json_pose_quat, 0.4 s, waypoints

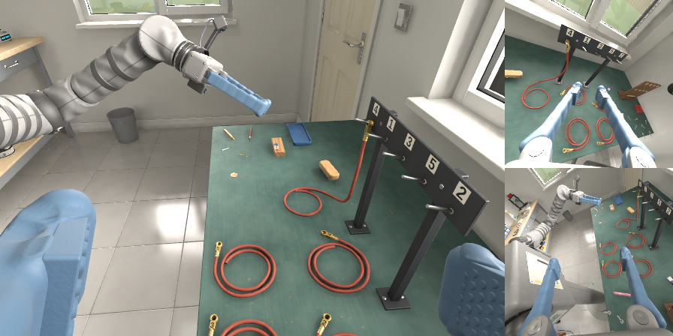R 288 -202 1293, 29 80 -53, 83 -49 -28, 124. L 574 199 1133, 48 -76 -45, -69 -64 35, 30. Camera 247 -234 1373, 46 66 -59, 81 -58 -1
{"right": {"position": [0.288, -0.202, 1.293], "rotation": [0.342, -0.791, -0.374, -0.344], "gripper": 0.124}, "left": {"position": [0.574, 0.199, 1.133], "rotation": [0.340, 0.812, -0.255, 0.401], "gripper": 0.030}}

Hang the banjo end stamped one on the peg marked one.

{"right": {"rotation": [0.343, -0.790, -0.374, -0.344]}, "left": {"position": [0.728, 0.165, 1.049], "rotation": [0.243, 0.876, -0.205, 0.364]}}
